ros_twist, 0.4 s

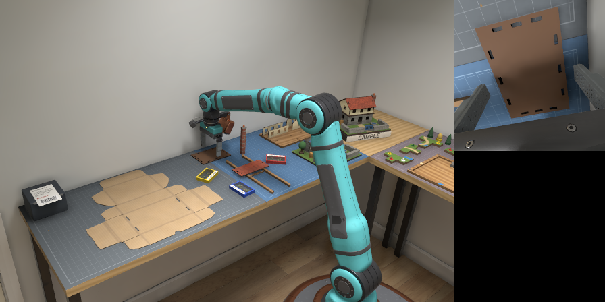R 836 72 38, -1 0 -100, 100 -2 -1, 110. Base. Camera -553 1078 942, 69 -55 -47, -61 -79 3

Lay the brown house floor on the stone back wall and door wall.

twist: {linear: {x: -0.001, y: -0.001, z: -0.002}, angular: {x: 0.00, y: 0.00, z: 0.00}}
gripper: {position: 0.110}
cmd_vel: {linear: {x: 0.000, y: 0.000}, angular: {z: 0.000}}
